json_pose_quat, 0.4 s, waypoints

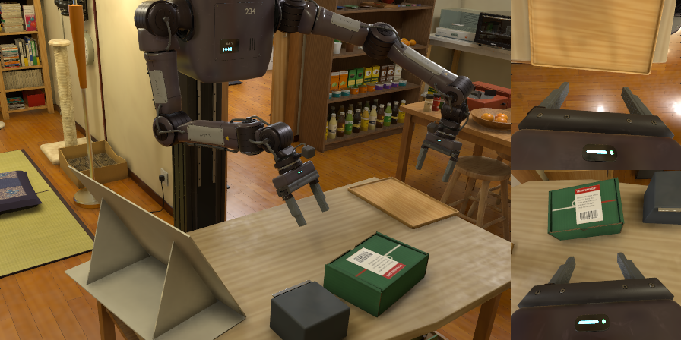R 576 -54 891, 55 18 -81, 21 -98 -8, 80. L 474 542 834, -1 -26 -97, -100 6 0, 100. Base. Camera 1417 -823 1494, -75 53 -40, 56 83 3
{"right": {"position": [0.576, -0.054, 0.891], "rotation": [0.070, -0.949, -0.087, -0.296], "gripper": 0.080}, "left": {"position": [0.474, 0.542, 0.834], "rotation": [0.094, 0.679, -0.722, 0.089], "gripper": 0.100}, "base": [0.000, 0.000, 0.000]}

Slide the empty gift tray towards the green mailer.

{"right": {"position": [0.578, -0.108, 0.930], "rotation": [0.027, -0.914, -0.233, -0.332], "gripper": 0.070}, "left": {"position": [0.474, 0.533, 0.784]}}
